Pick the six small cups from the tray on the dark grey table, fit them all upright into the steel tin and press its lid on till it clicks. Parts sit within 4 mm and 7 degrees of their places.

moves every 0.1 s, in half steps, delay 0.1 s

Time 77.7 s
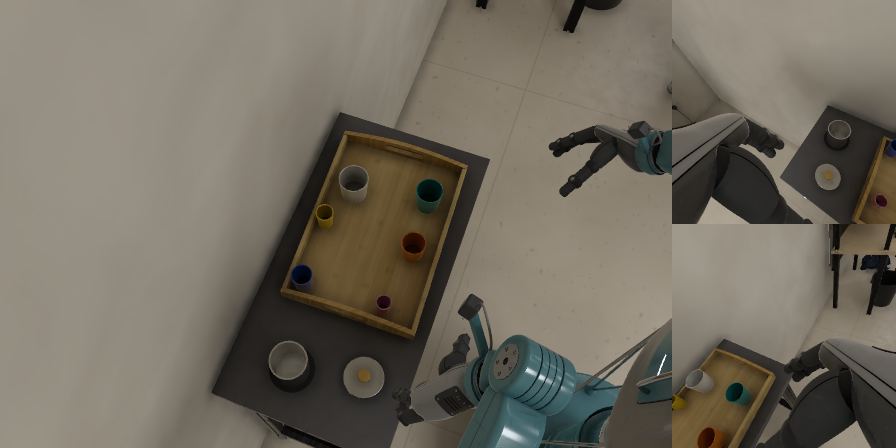C567 R582751380424562479510542590096t515488623i521606624m504606625e678747349 L523732293501586551573465559096t515512623i521394624m504394625e517697218

hold
R500498500 L500502500
Re495510504 L500510500e500510500
Re489520509 L498520501e498520501
Re484528513 L498528501e497530503
Re478534516 L497534503499500498500e495534504
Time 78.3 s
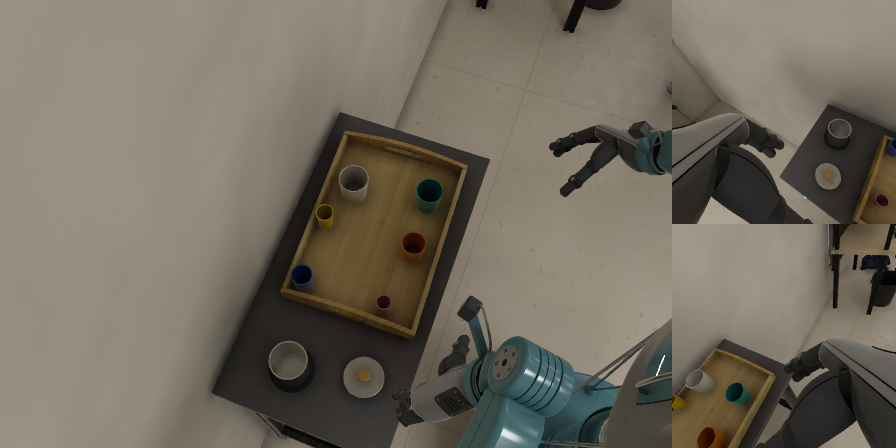C567 R583751380424562479510542590096t515488623i521606624m504606625e676751351 L522735293501586551573465559096t515512623i521394624m504394625e517701218

Re477536517 L499540503e495538504
Re475536517 L499542503e495540504
Re475534517 L498540501497500499500e497540503
R500500500e477530517 L498536501e497534503
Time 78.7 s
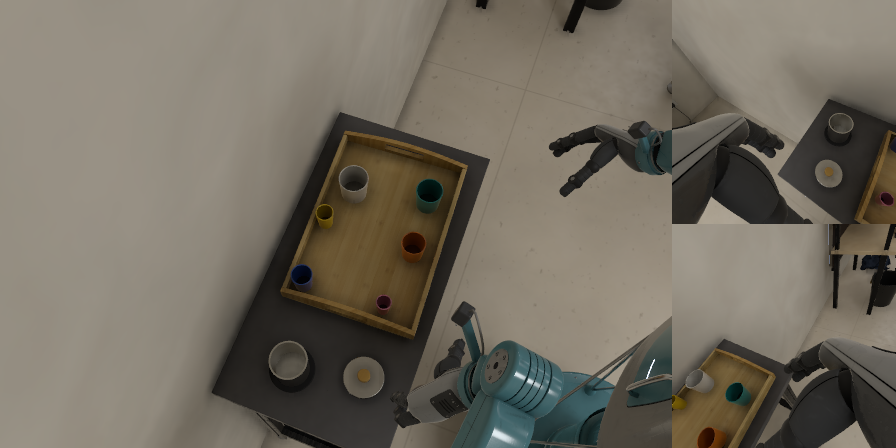C567 R583751380424562479510542590096t515488623i521606624m504606625e671758355 L522743293502587550572464559096t515512623i521394624m504394625e516709219

Re481524512 L498528501e496526502
R500502500 L498518501e498516501
L500508500
hold
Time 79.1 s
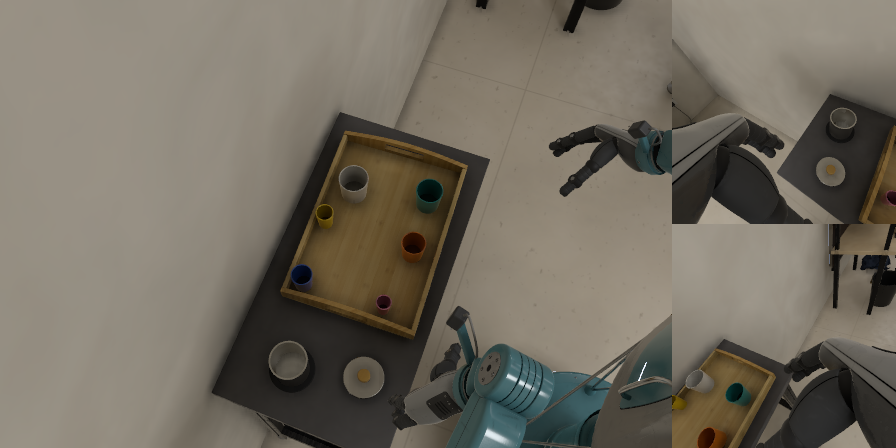C567 R583751380424562479510542590096t515488623i521606624m504606625e668762356 L522748293502587549572465559096t515512623i521394624m504394625e516713219

R500500500
hold
hold
B501499499
B509495493
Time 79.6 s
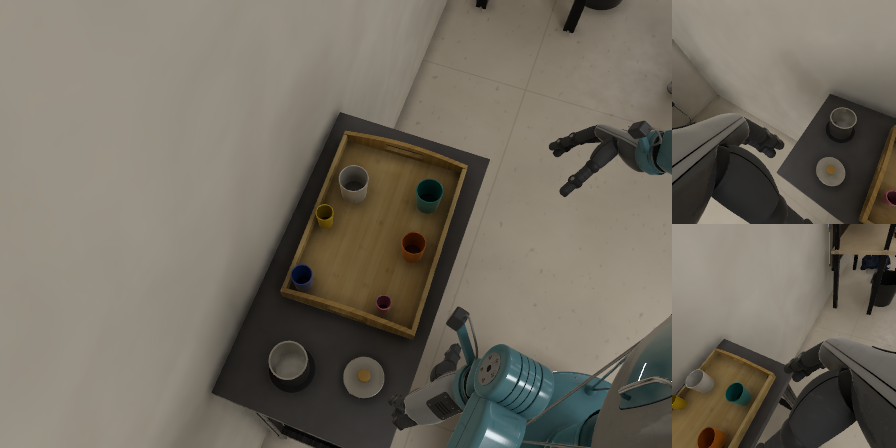C567 R583751380424562479510542590096t515488623i521606624m504606625e668762357 L522748293502587549572465559096t515512623i521394624m504394625e516713220

B521488483
B534481473
B543475466
B547473463
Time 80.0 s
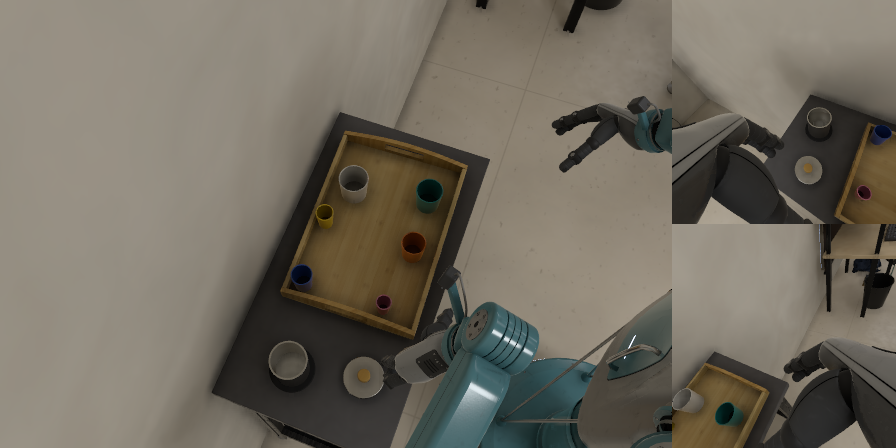C567 R585751398423562485517542589096t515488623i521606624m504606625e669762368 L518748316506587549577464554096t515512623i521394624m504394625e507713243

B545474465
B539478470
B528484478
B514492488
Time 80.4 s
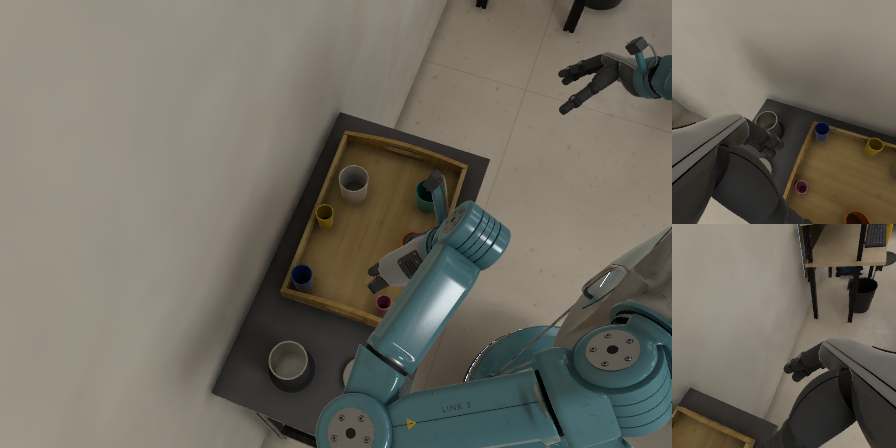C567 R590752421422562492525543587096t515488623i521606624m504606625e671762383 L516748346511587548581465546096t515512623i521394624m504394625e498713274

hold
hold
hold
hold
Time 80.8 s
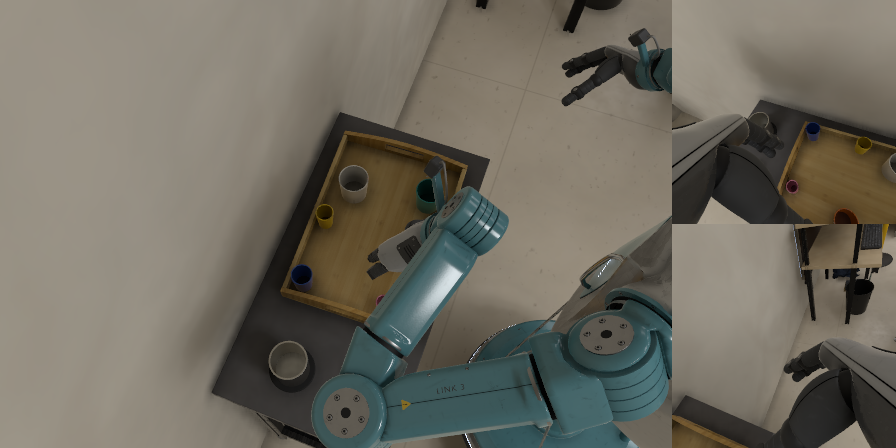C567 R591751421422562493525542587096t515488623i521606624m504606625e671762384 L516748346511587548582465546096t515512623i521394624m504394625e497713275

hold
hold
hold
Lm500502500
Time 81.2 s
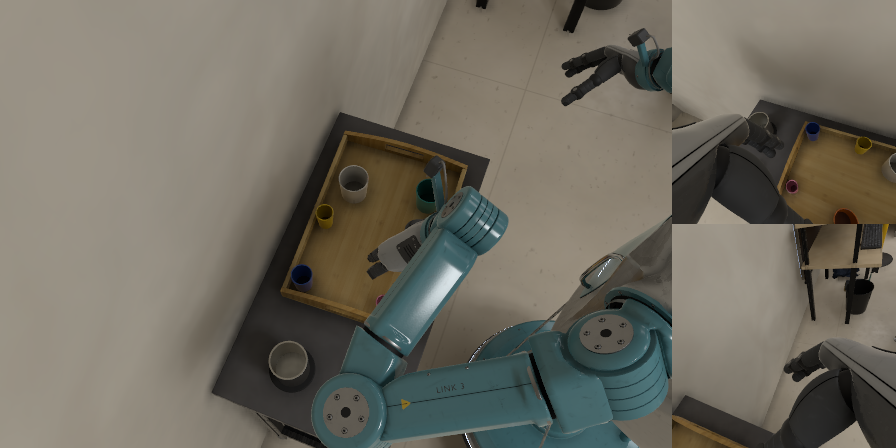C567 R591751421422562493525542587096t515488623i521606624m504606625e671762384 L516748347511587548582465546096t515512623i521394624m504394625e497713275

Li498500500m500519499
Li496500500m500544485
Li495500500m501556462
Li496500500m502543456
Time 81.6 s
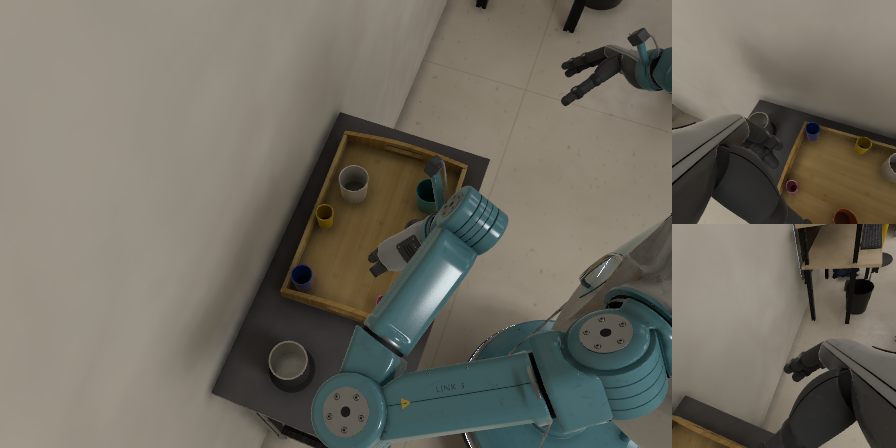C567 R591751422422562493525542587096t515488623i521606624m504606625e671762384 L516748347511587548582465546082t515512623i518394624m504437611e497713275

Lm502520467
hold
Lm501502493
Li500503501m500500495
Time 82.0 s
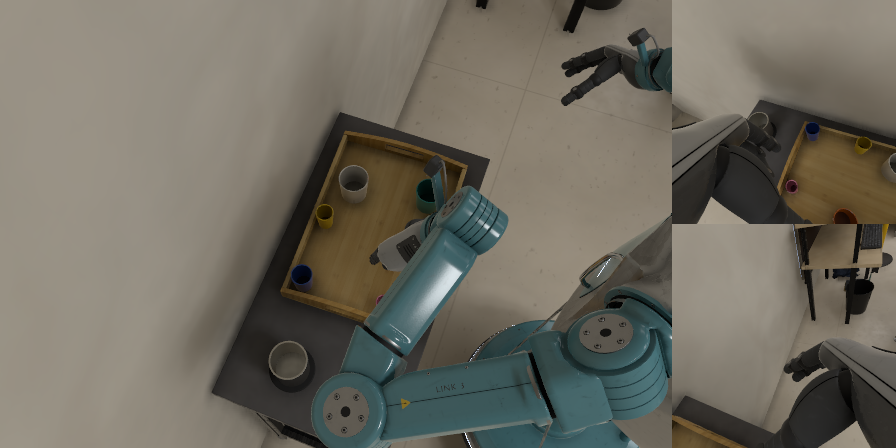C567 R591751422422562493525542587096t515488623i521606624m504606625e671762384 L516748347511587548582465546072t515512623i516395624m506457578e497713275

L498504504501502502500t500494501i500511501
L493510512502508503500t500489501i500516501
L487520520503514505500t500488501e497490492
L481528529504520507500t500489500i500505500e498488489
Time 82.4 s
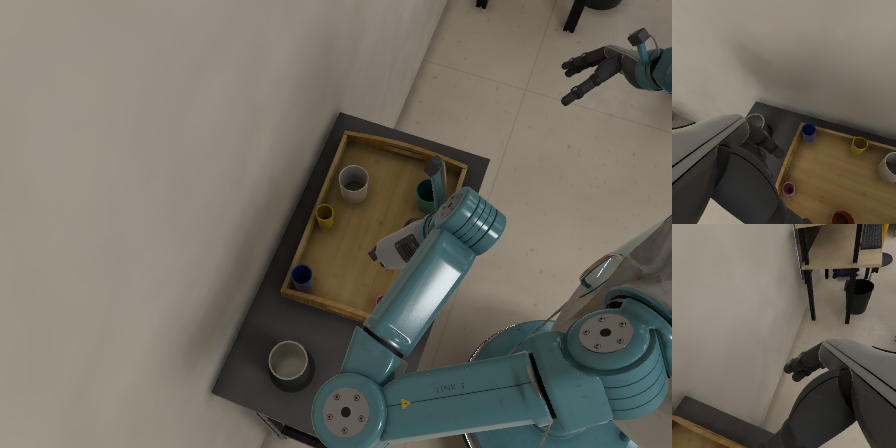C567 R591751422422562492525542587096t515488623i521606624m504606625e671762384 L515751349512587549585466541055t515503624i516410625m506456574e497713275

L476536537505526508500t500494500
L474542544507530510500t500498500i500502500
L470546549509534511500t500498500i499500500
L469548551509534511500
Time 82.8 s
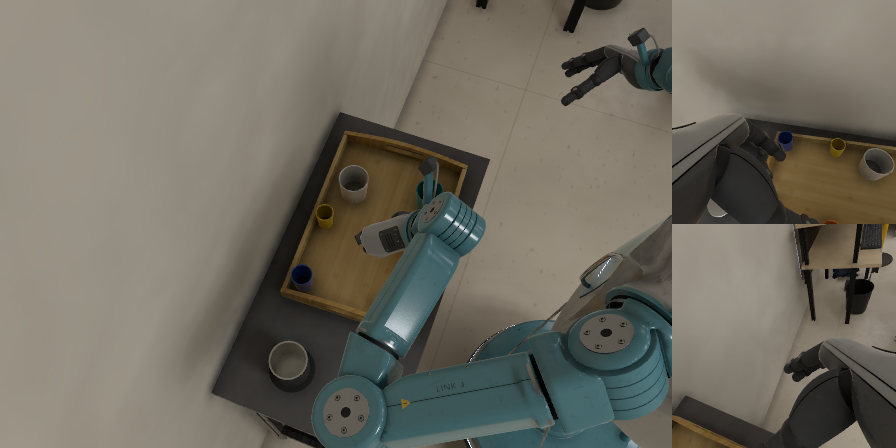C567 R591751422422562493525542587096t515488623i521606624m504606625e672761384 L510759359516585549593470521048t515497624i515411625m506456574e498713273

L470548549509534511500
L471548550509534511500
L471546550509534511500
L471546550509534511500
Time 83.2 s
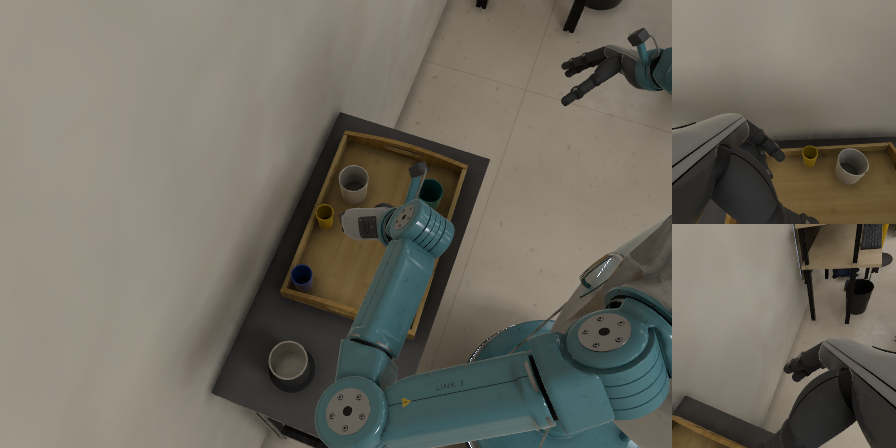C567 R591751422422562493525542587096t515488623i521606624m504606625e672761384 L504769369522584549597477495048t515496624i515410625m506456574e499716274

L470548549508534512500
L469548551509534513500
L469548551510534512500
L469546551509534511500
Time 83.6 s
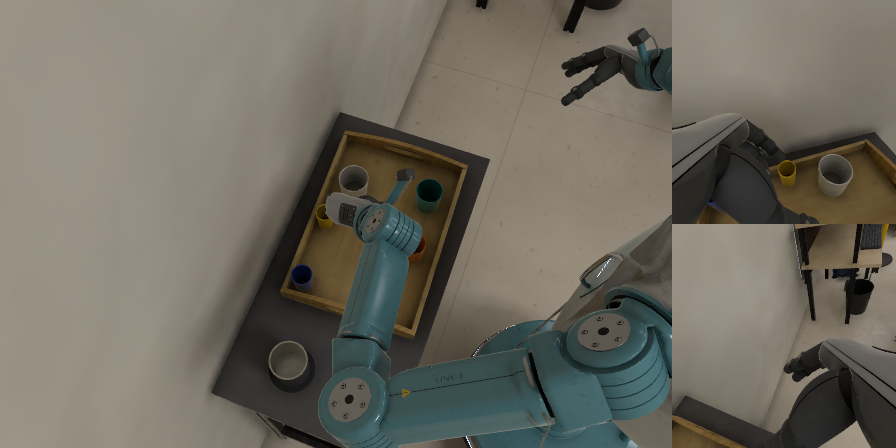C567 R591751422422562493525542587096t515488623i521606624m504606625e672761384 L497779380528583548594486470047t515496624i515410625m506456574e500720278

L471546550509534511500
L471546550509534511500
L473544546508530509500
L477536541508526509500
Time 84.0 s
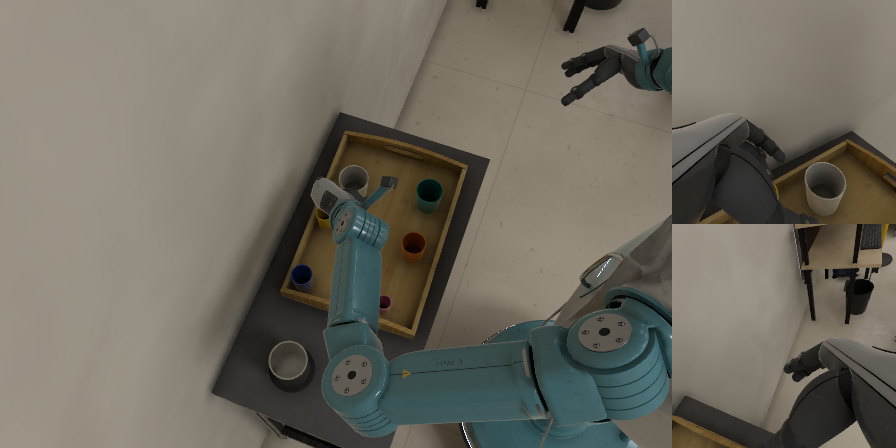C567 R591751422422562493525542587096t515488623i521606624m504606625e672761384 L492789390533583545585495448047t515496624i515410625m506456574e500723287

L482526531505518508500
L487514520503512505500
L493508512
L496504505501502502500
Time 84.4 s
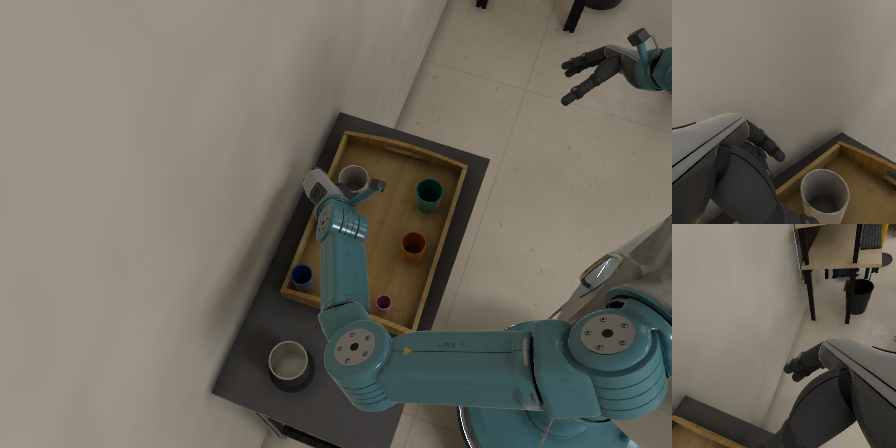C567 R591751422422562493525542587096t515488623i521606624m504606625e672761384 L489793394535583544579499439047t515496624i515410625m506456574e501723293

L499502503
hold
hold
L500502500
L503508505
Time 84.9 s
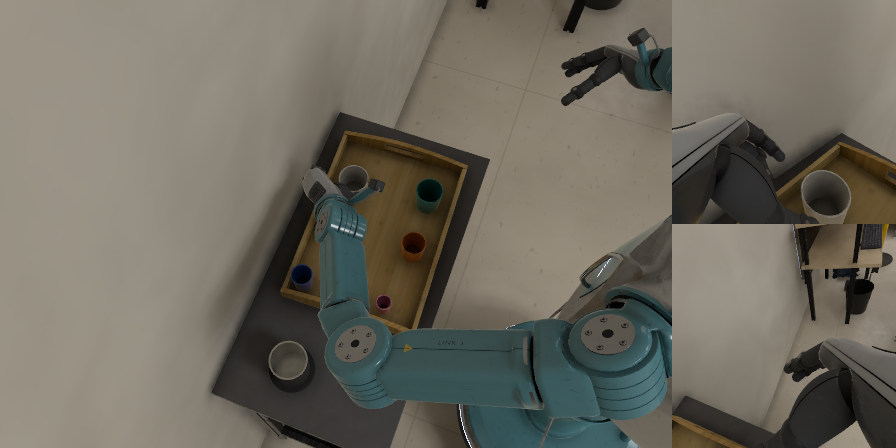C567 R591751422422562492525542587096t515488623i521606624m504606625e672761384 L489793395534583544579500439047t515496624i515410625m506456574e501723293

L510514512
L517522518
L520530523
L519532526
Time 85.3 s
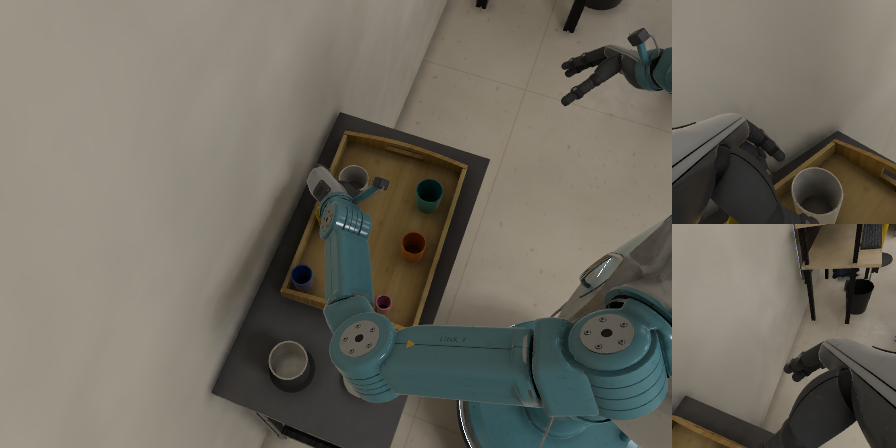C567 R591751422422562493525542587096t515488623i521606624m504606625e672761384 L492797398534583544579500439047t515496624i515410625m506456574e503727297

L518530524t500497500i501503500
L515522519t500494500i501506500
L510516512
L506510506t500495500i500506500
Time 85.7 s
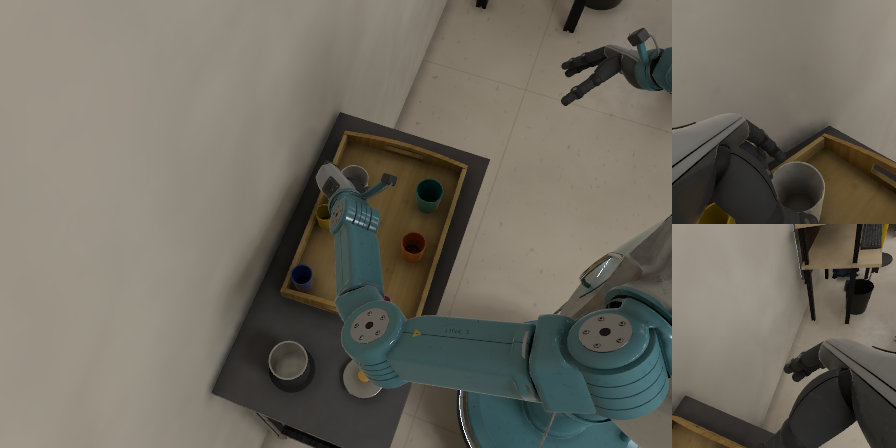C567 R591751422422562493525542587096t515488623i521606624m504606625e672761384 L495802402534583544579500439041t515491624i516415625m506456574e507730302

L501504502t500496500i500506500
Lt500496500
Lt499500500i500501500
Lt500496500i500504500m500500499
Lt500492500i500508500m500500497
Lt501489499i501510499
L500490500m500500497
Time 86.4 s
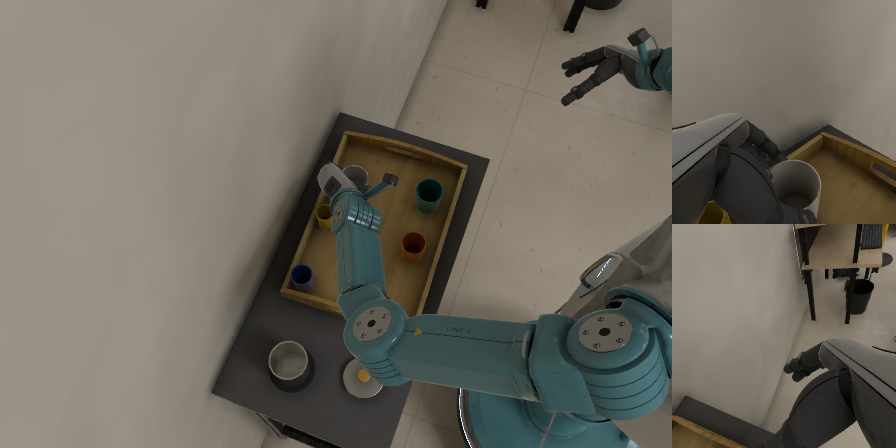C567 R591751422422562493525542587096t515488623i521606624m504606625e672761384 L495803403534583544579500439036t515489624i515419625m506456572e507731302

L500476500t501488499i501511499m500500497
L498452497t501489499m500500497
L496430486500498500500m500500497
L490420466500494500500m500500497
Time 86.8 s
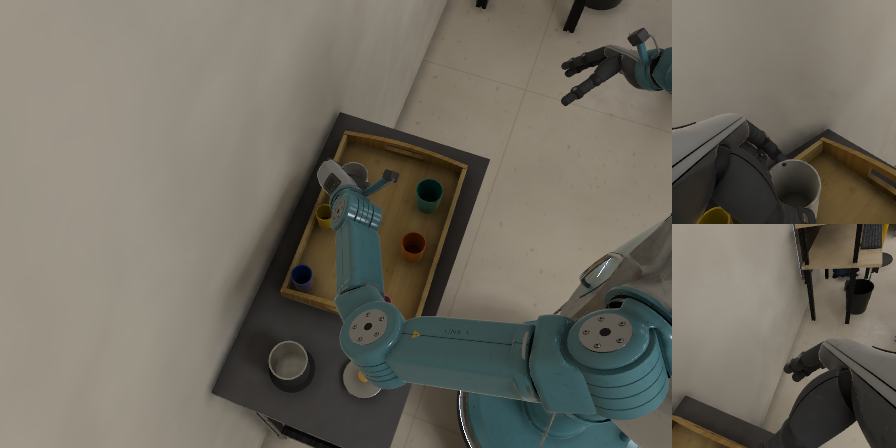C567 R591751422422562492525542587096t515488623i521606624m504606625e672761384 L495796402534583544579500439035t515488624i515420625m506456569e504727298

L483424437499488498500
L475444414501482497500m500500497
L472470399502478499500
L469490391500476500500m500500497
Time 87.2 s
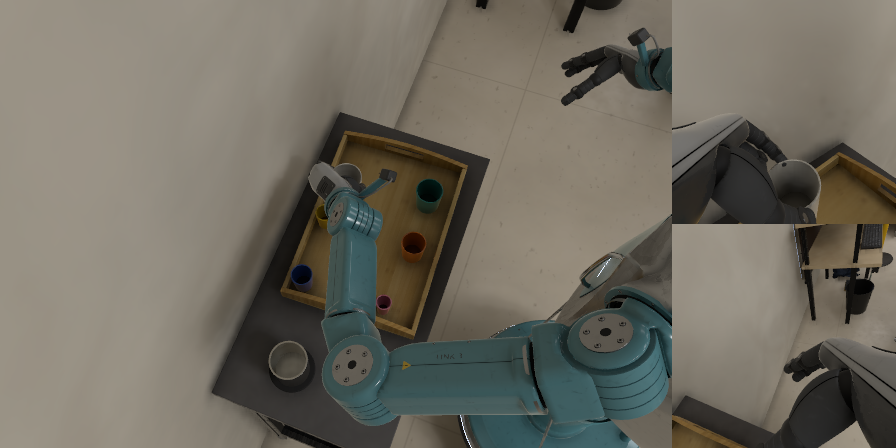C567 R591751422422562492525542587096t515488623i521606624m504606625e672761384 L490782388529583548585500448035t515488624i515420625m506456566e500721279

L468498389500476500500
L469500398500478500500
L473502412500482500500m500499499
L477502424499484498500e515484442
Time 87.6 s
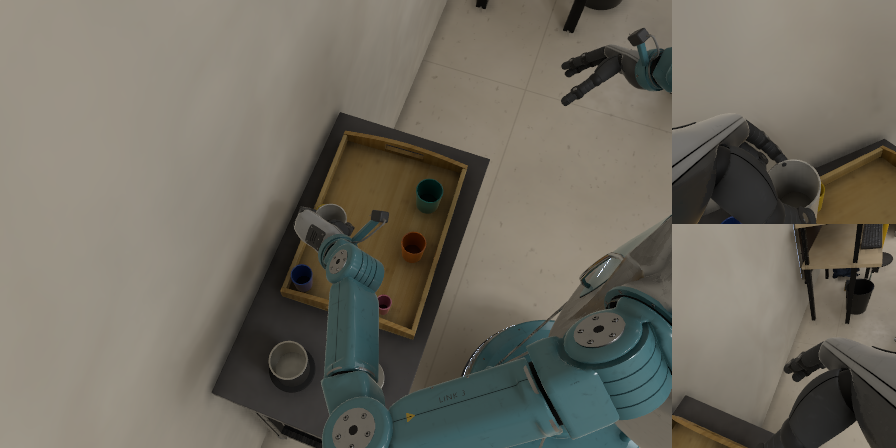C567 R591751422422562492525542587096t515488623i521606624m504606625e672761384 L483781366520583552593500463035t515488624i515420625m506456563e502716262

L479502428499484498500e525500440
L480502429500484500500e534512439
L479502428500484500500e538514441
L477502424500484500500e541512442
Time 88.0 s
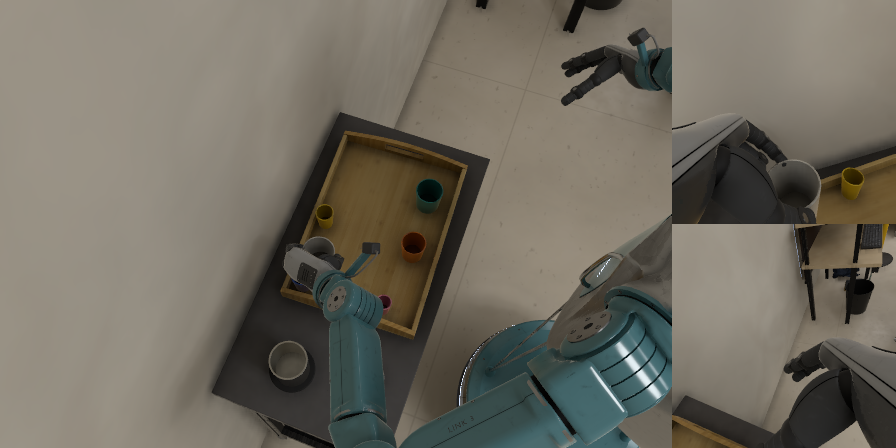C567 R591751422422562492525542587096t515488623i521606624m504606625e672762384 L479781351515583554597500474036t515488624i515420625m506455563e508717249

L476502420500482500500e544508443
L476502416500480500500e546504443
L473502408500480500500e552504444
L469502398500478500500e563508442
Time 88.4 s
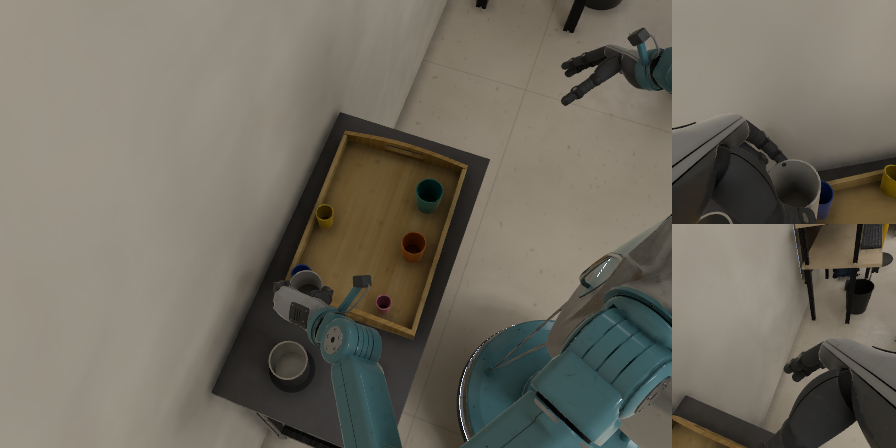C567 R591751422422562492525542587096t515488623i521606624m504606625e671762384 L473781334508582556599500487036t515488624i515420625m506455563e518718237

L469502401498478501500e570518447
L472500410498480501500e567526461
L479500435498484501500e551524476
L488502460500490500500e532514486
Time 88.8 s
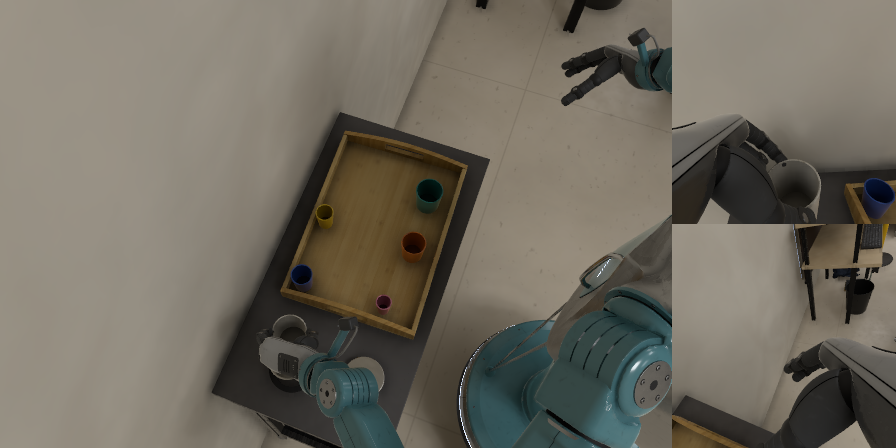C567 R591751422422562492525542587096t515488623i521606624m504606625e671762384 L467782315500583556600500501036t515488624i515420625m506455563e530721228

L494502480500494500500e518512495
L496502491e513512498
L498500497
hold
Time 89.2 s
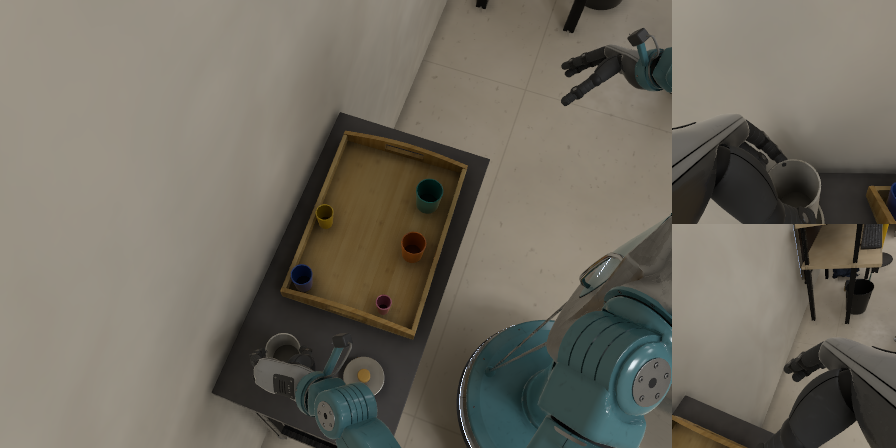C567 R591751422422562492525542587096t515488623i521606624m504606625e671762384 L465782310498583556600500505036t515488624i515420625m506455563e533723228

hold
L501512502e511520505
L504526502e519536511
L504536502e519538514
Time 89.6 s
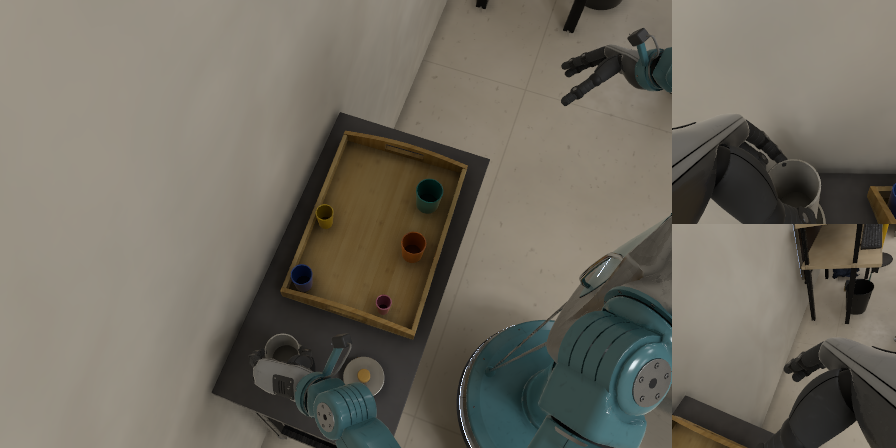C567 R591751422422562492525542587096t515488623i521606624m504606625e671762384 L466784311498583556600500505036t515488624i515420625m506455563e535727229

L501540502e518538517
L500544500e520542520
L500544500e521542522
L500538500e519534518
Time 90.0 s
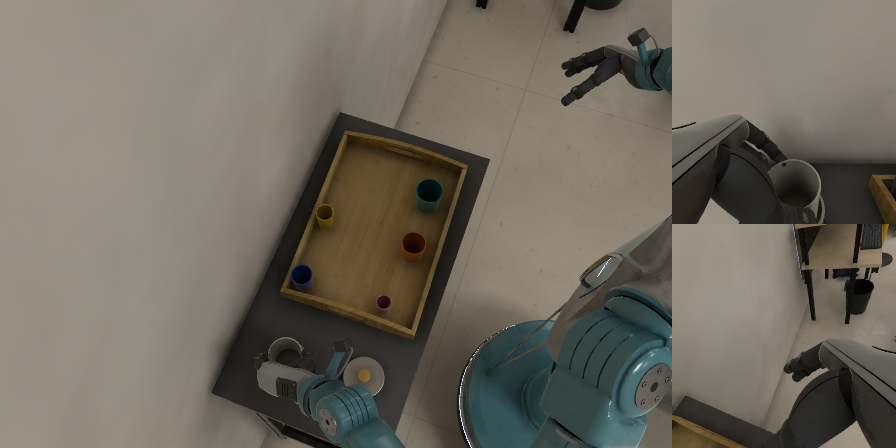C567 R591751422422562492525542587096t515488623i521606624m504606625e671762384 L466792311498583556600500505036t515488624i515420625m506455563e539735233

L500528500e514524515
L500514500
L500504500
hold
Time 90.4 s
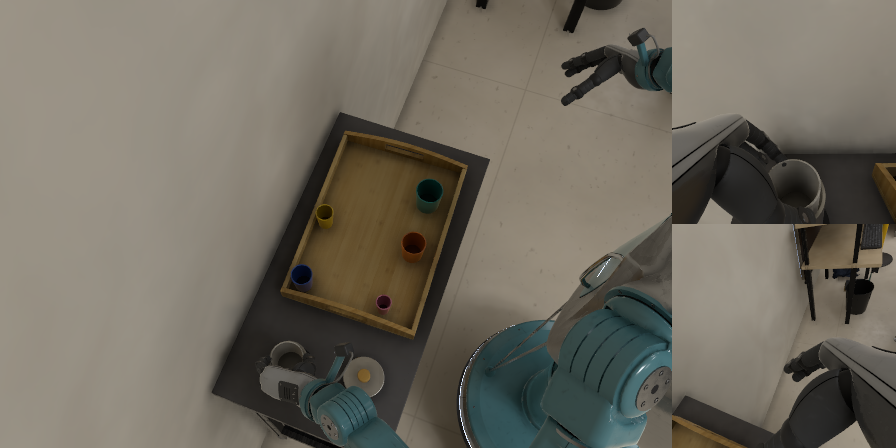C567 R591751422422562493525542587096t515488623i521606624m504606625e671762384 L466797311498583556600500504036t515488624i515420625m506455563e541738235

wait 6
L499500498t500495500i500506500
L499502498t499500500i500501500
Lt500501500i500499500
Lt500502500i500498500
